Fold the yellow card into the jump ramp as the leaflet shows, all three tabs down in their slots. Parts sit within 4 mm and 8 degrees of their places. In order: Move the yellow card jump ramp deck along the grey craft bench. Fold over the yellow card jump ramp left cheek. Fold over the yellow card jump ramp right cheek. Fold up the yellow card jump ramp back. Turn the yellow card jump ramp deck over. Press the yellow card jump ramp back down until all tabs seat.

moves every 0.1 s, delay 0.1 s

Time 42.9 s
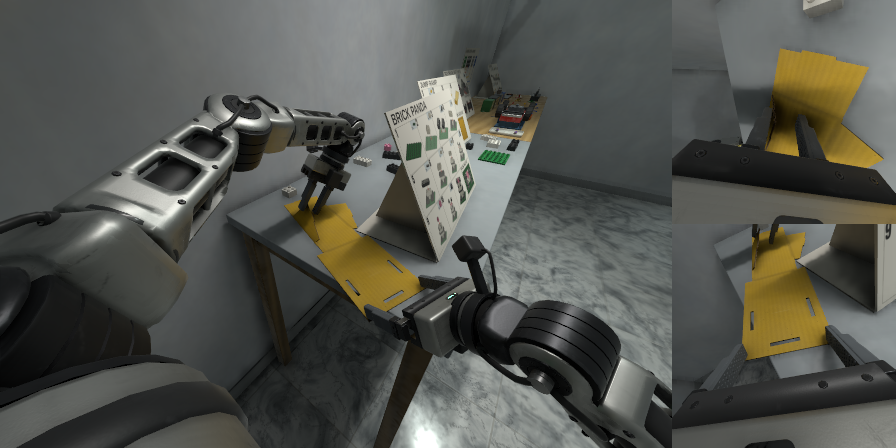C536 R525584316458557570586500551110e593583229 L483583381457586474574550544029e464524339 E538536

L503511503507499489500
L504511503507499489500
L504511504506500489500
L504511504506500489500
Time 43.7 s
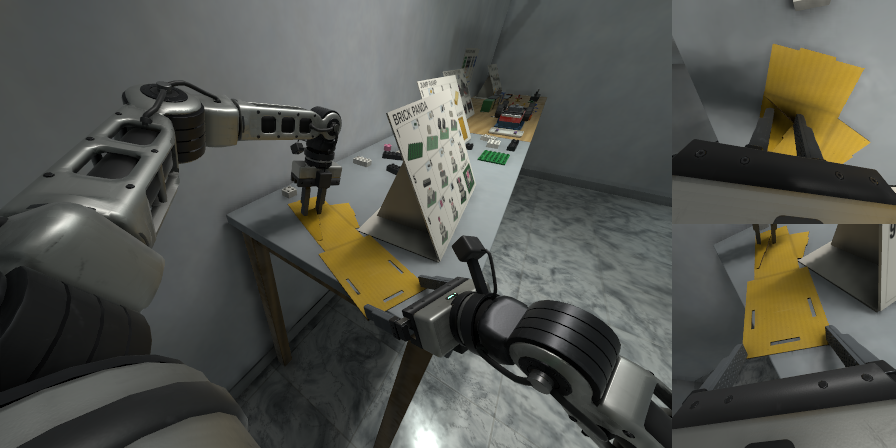C536 R525584316458557570586500551110e593583229 L484585382486599491585517550028e443521337 E538536

hold
hold
L501511502501500499500
hold
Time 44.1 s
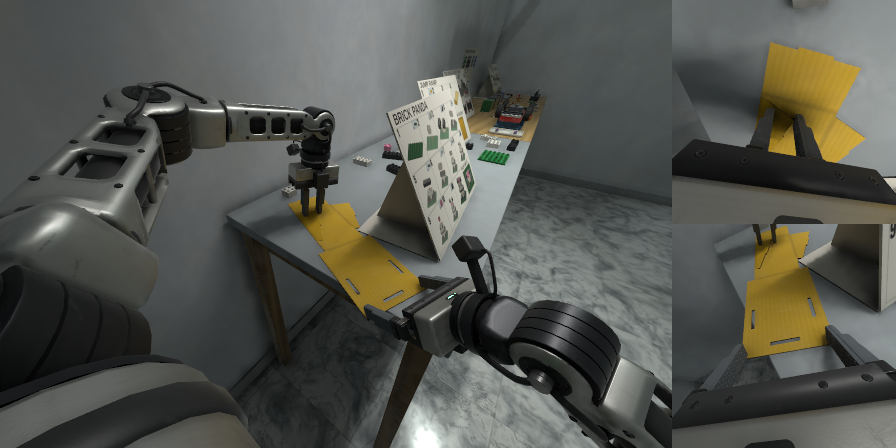C536 R525584316458557570586500551110e593583229 L485586382490599494585511551027e439521336 E538536

hold
L501510502500500499500
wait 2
L501511502
hold
L501511502501500498500
hold
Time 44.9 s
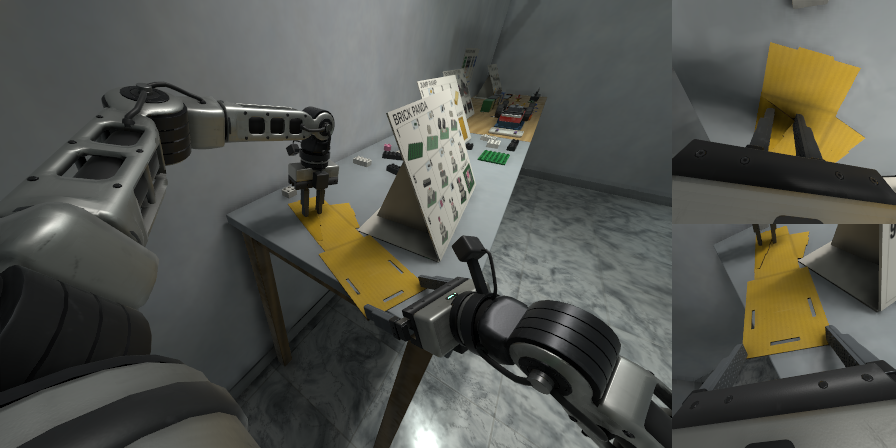C536 R525584316458557570586500551110e593583229 L485586382491599495585510551027e438521336 E538536

L500509502
L500498502500500500500
L498485501499500501500e500491498
L493477498501500499500
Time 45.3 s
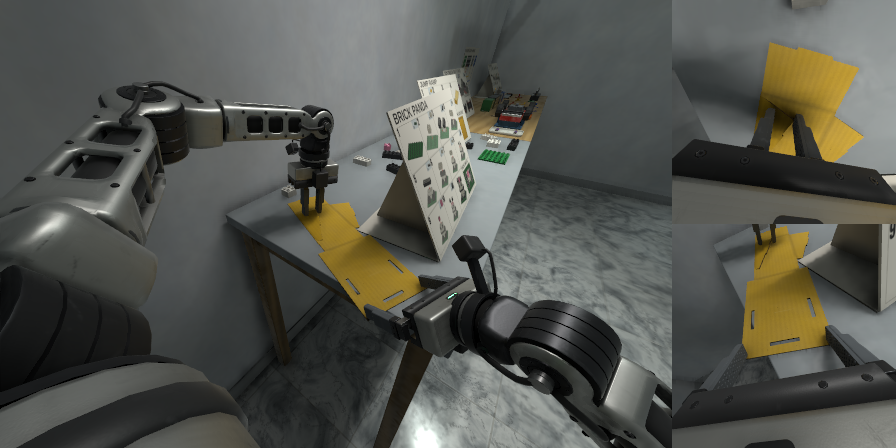C536 R525584316458557570586500551110e592583229 L484584382491599495585510551026e437521335 E538536

L489476493502500497500
L483484490502500496500
L481490489502500496500
L487489493502500496500
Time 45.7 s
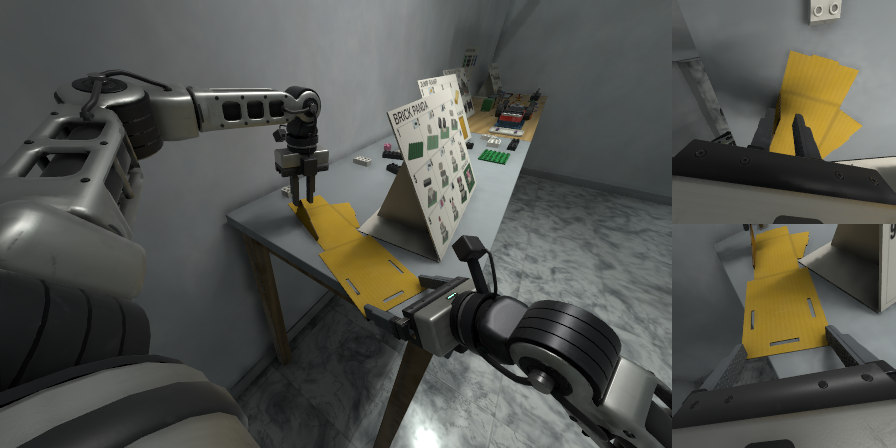C536 R525584316458557570586500551110e592583229 L479576378495600497586505551026e430518332 E538536

L500486501502500496540
L519489512501500498540
L534496521500500500540
L543505529499504501540
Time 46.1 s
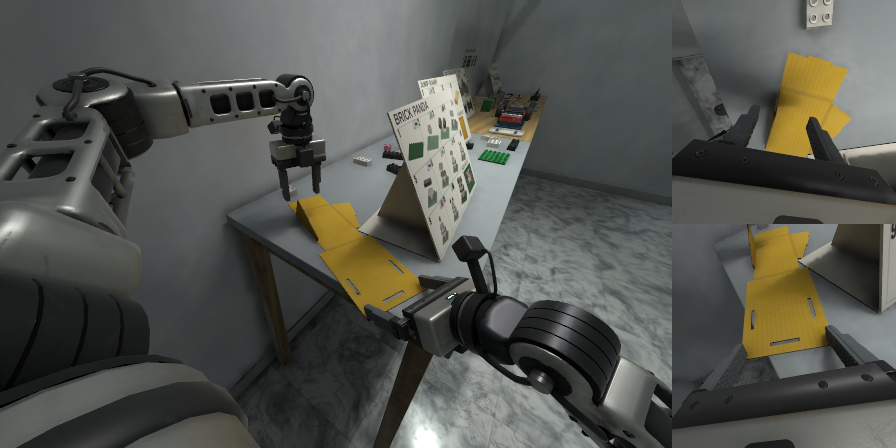C536 R525584316458557570586500551110e593583229 L482571380500600500586501551080e427518331 E538536

L541511531499508502526
L526518520500507502500e541504509
L509520507
L500514502
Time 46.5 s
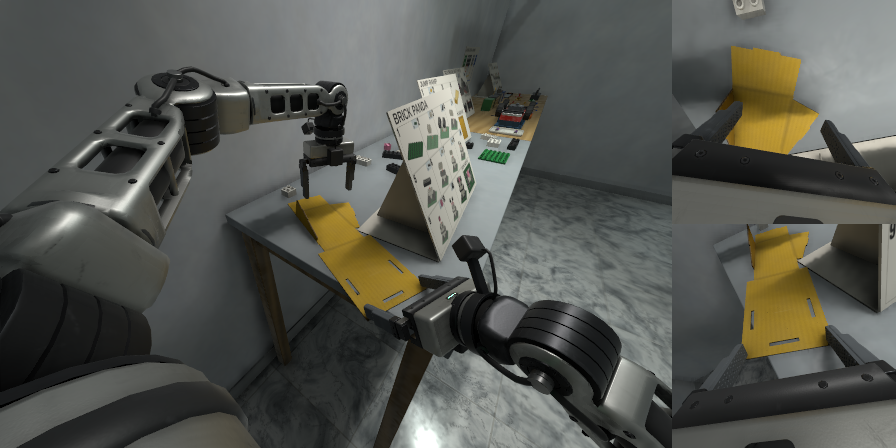C536 R525584316458557570586500551110e592582229 L495576390497600499590503544110e449518337 E538536

hold
L500502501
hold
L500501500
hold
L501502501
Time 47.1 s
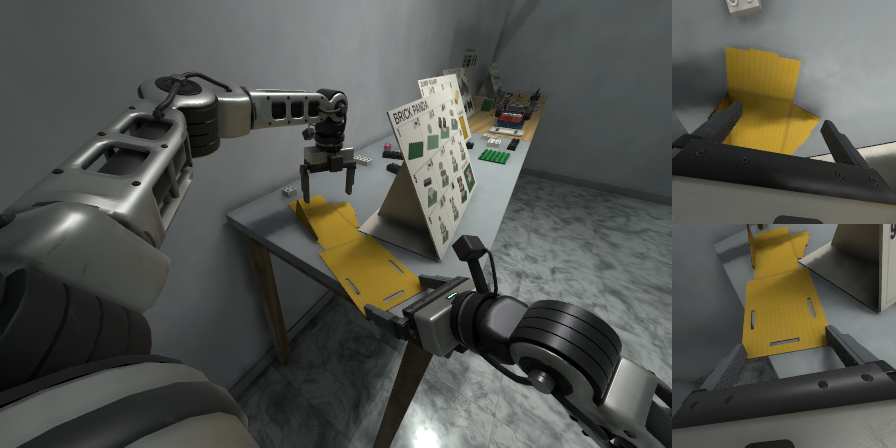C536 R525584316458557570586500551110e593583229 L495578390497600499590503544110e449519337 E538536

L503510503500501500500
L505519504499502500500
L504520503499502500500
L502516502
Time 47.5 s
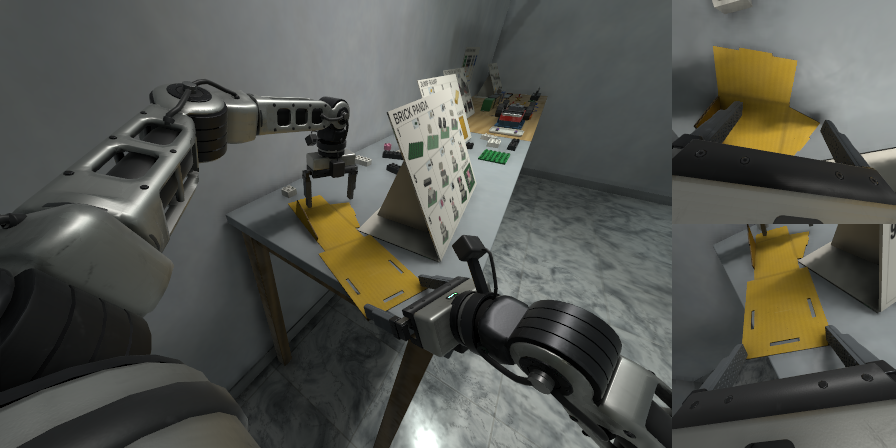C536 R525584316458557570586500551110e592583229 L496584391497600498591503542110e451521338 E538536

L500513500501500499500
L500512500501500498496
L499511500
L499511500500500500496
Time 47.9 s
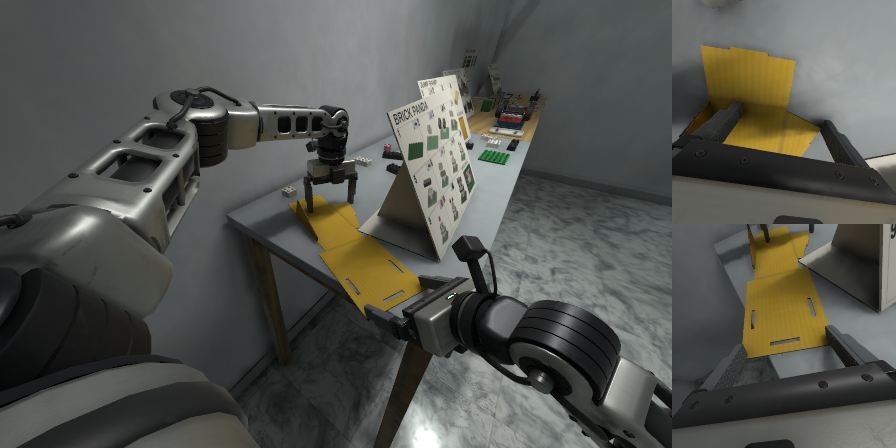C536 R525584316458557570586500551110e592583229 L497586392499600500591502542108e451523339 E538536

hold
L498511499500500499496
hold
L497511499500501498500
L497508499502501494500
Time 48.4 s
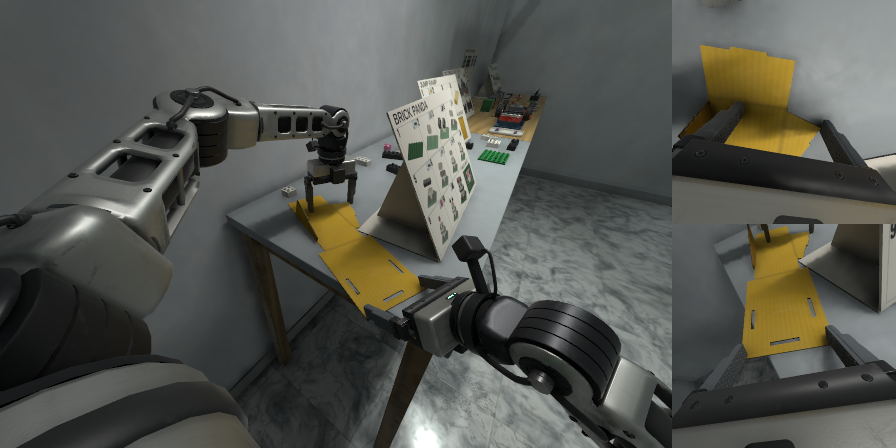C536 R525584316458557570586500551110e592583229 L497586392498600500591501542106e451523338 E538536

L497505499504501489500
L497503499505501487500
L496504499504501488496
L496505499503501490500
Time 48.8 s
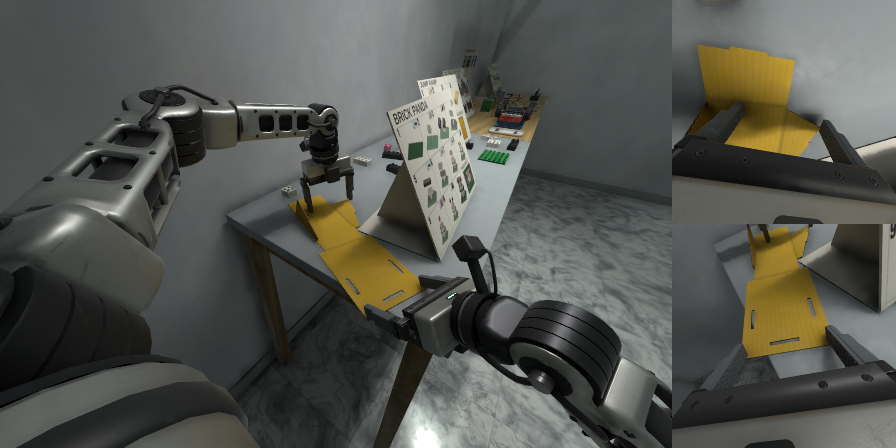C536 R525584316458557570586500551110e592583229 L497584392511599506590488541105e442522337 E538536

L496506499502501493496
L498511500499500501500
L499516501495500510507
L499519501493500514500
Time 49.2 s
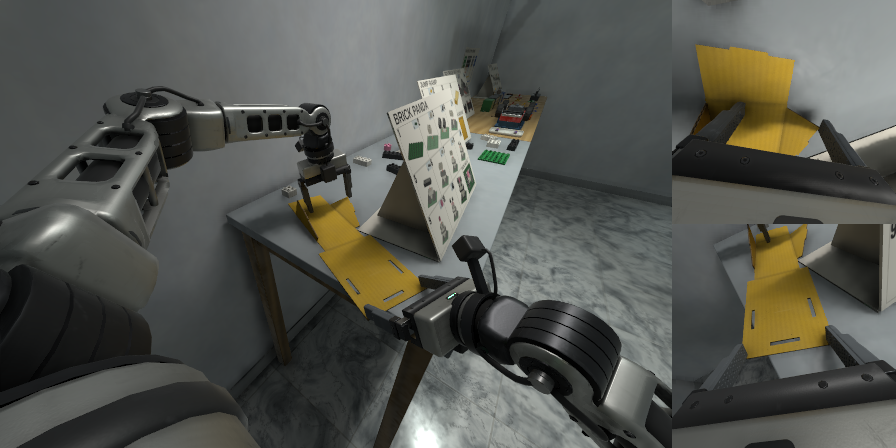C536 R525584316458557570586500551110e593583229 L497584392514599507590484541104e438523336 E538536

L498519500494500513500
L498515500496500507500
L498512500499500502496
L497511500
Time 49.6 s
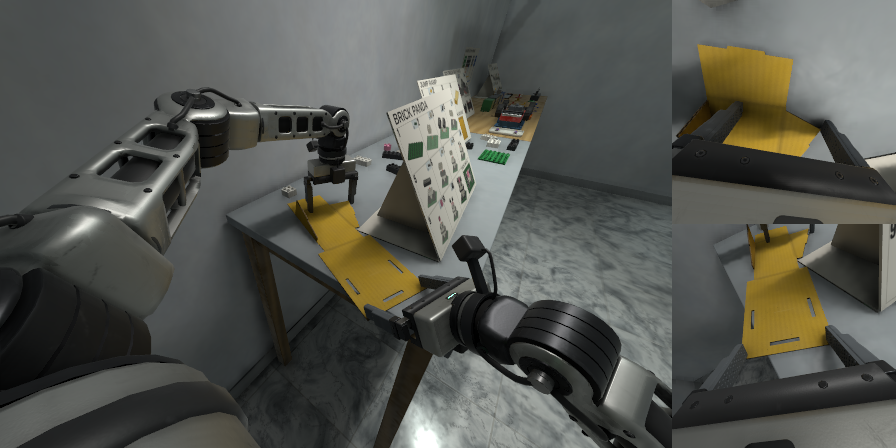C536 R525584316458557570586500551110e592583229 L497586392498600499591502542109e451523339 E538536

L497511500500500499496
L497511500
L497511500500500499496
L497510500501500498500
L497509499501500495500
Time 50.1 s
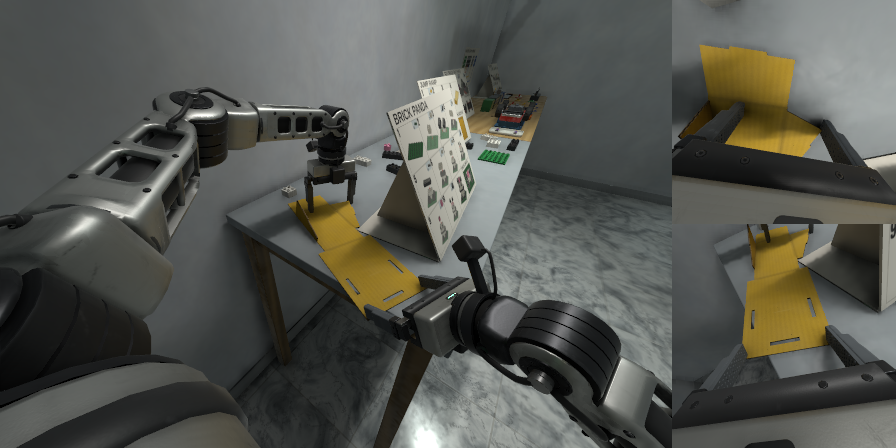C536 R525584316458557570586500551110e592583229 L497586392498600500591502542105e450523339 E538536

L496506499503500491500
L496504499504500489500e469498493
L495504499504500488496
L495505499504501489506
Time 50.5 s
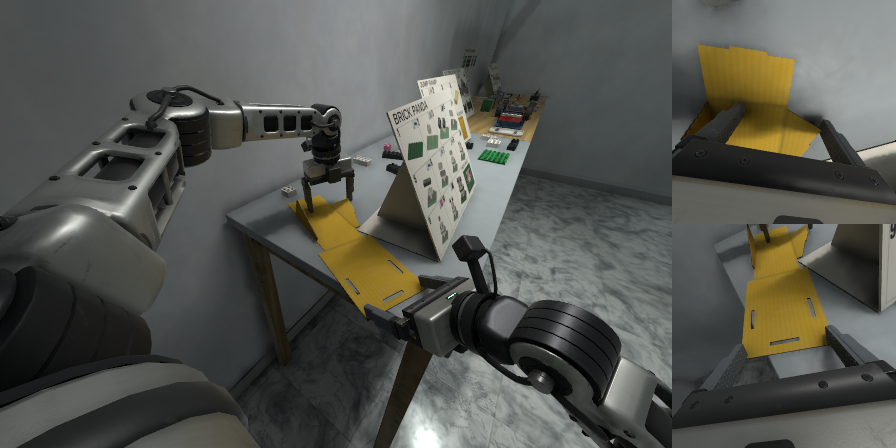C536 R525584316458557570586500551110e592583229 L497585391508600504591491541103e443522337 E538536

L495505499504501491506
L495506499503501492506
L495506499503501492506
L495507499503501493506
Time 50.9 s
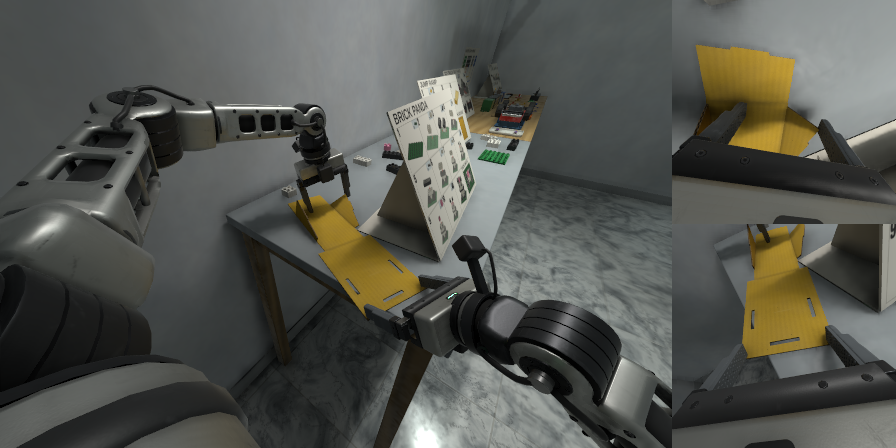C536 R525584316458557570586500551110e592583229 L496583391521597510589476540098e434523335 E538536

L495507499503501493506
L495508499502501493506
L496508499502501493506
L496509499502501493506
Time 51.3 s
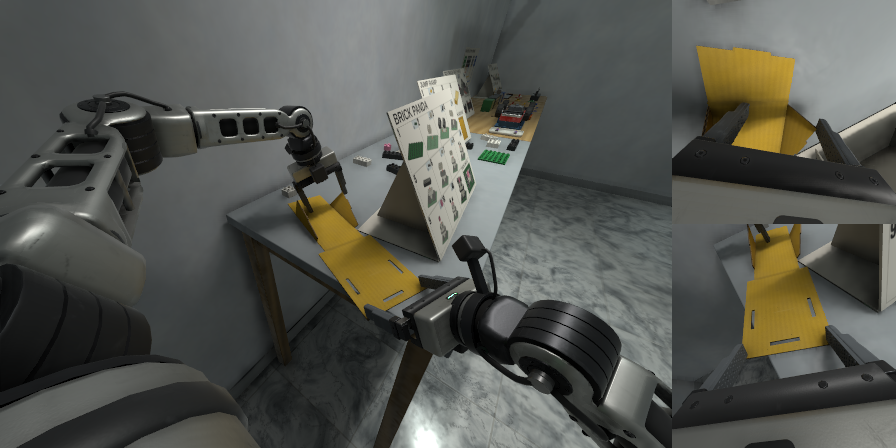C536 R525584316458557570586500551110e592583229 L495581390532594514586465537092e427524332 E538536

L496509499502501494506
L497509500502501494506
L497509500502501494506
L497508500502501494506
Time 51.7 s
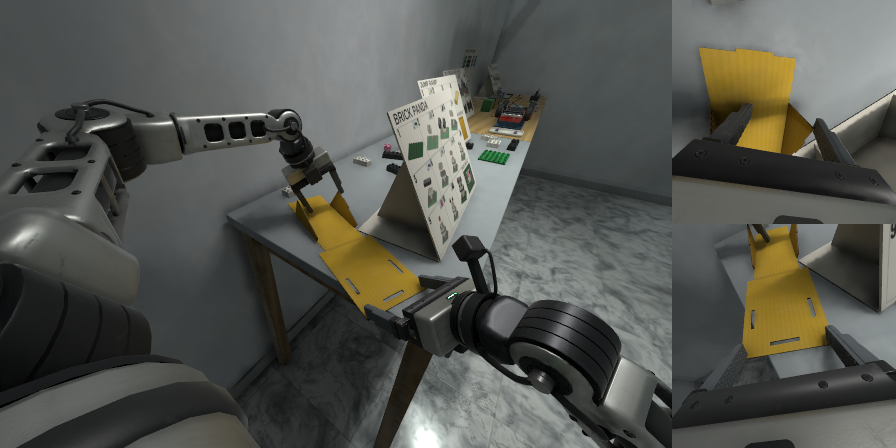C536 R525584316458557570586500551110e593583229 L494581390539590517583457535084e421526330 E538536

L498509500501501496506
L499509501501500498506
L500510501500500499506
L501509501500500499506
